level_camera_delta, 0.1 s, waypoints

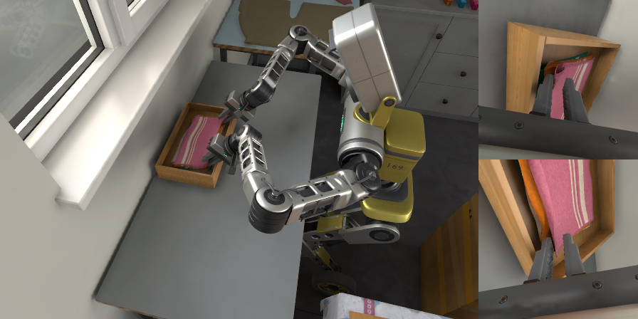R -60 851 876, -65 74 15, -72 -67 17, 15. L -108 851 669, -65 74 16, -72 -67 17, 15. Base. Camera 931, 0 78 62, 100 0 0

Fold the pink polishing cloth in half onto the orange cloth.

R505490500500500501500 L505490500501500501500 B500500500
